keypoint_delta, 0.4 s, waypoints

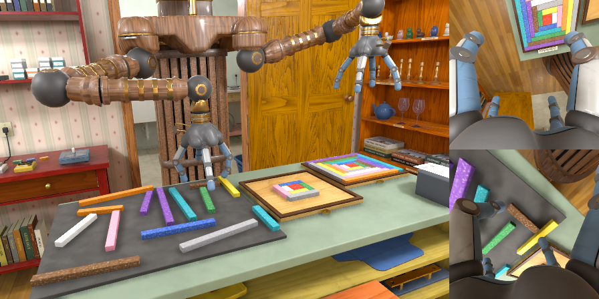R -83 366 984, 0 100 0, 98 0 20, 110, tips 0 -65 179, 146 0 157, 0 65 179, -146 0 157. L 533 121 1233, 0 100 0, -59 0 -81, 195, tips 0 110 179, 110 0 179, 0 -110 179, -110 0 179. Camera 418, -1 27 96, 100 4 0

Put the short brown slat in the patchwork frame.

R489507499497501500506500499t500500500i500500500m500500500r500500500 L500500500
